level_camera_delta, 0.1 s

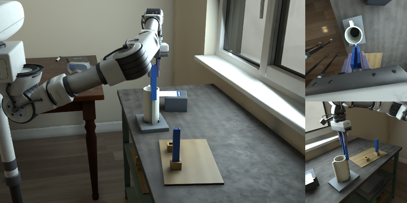R 4 360 1266, 0 100 1, 98 0 22, 22. Base. Camera 609, 0 36 93, 100 0 0

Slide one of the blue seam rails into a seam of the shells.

R500540500500500500478 B500500500
